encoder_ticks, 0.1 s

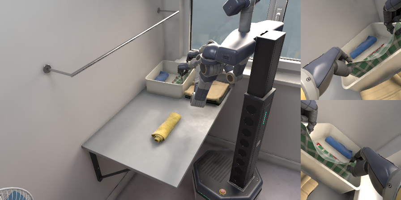R joints 22 22 -7 97 38 -78 -36, 550 -213 930, 23 16 -96, 85 44 28, 0, tips 15 42 122, 16 54 124, 7 45 62, -10 43 56, -22 42 51. L joints -25 24 -28 97 -35 -89 56, 487 -36 931, 28 2 -96, -94 -18 -28, 0, tips 14 -42 122, 17 -52 125, 6 -45 62, -10 -43 56, -22 -42 51. Torso joints 601. Base. Camera -543 1229 1808, 62 -55 -56, -70 -71 -7
2304,2297,1966,3153,2479,1165,1639,0,15,42,122,16,54,124,7,45,62,-10,43,56,-22,42,51,1760,2323,1731,3149,1655,1034,2690,0,14,-42,122,17,-52,125,6,-45,62,-10,-43,56,-22,-42,51,601,0,0,2048

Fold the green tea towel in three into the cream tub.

2306,2290,1962,3151,2464,1153,1640,0,16,49,119,18,46,120,7,44,63,-10,44,55,-21,41,51,1754,2321,1737,3141,1675,1023,2694,0,17,-52,119,19,-42,120,6,-45,63,-10,-43,56,-21,-41,51,601,0,0,2048
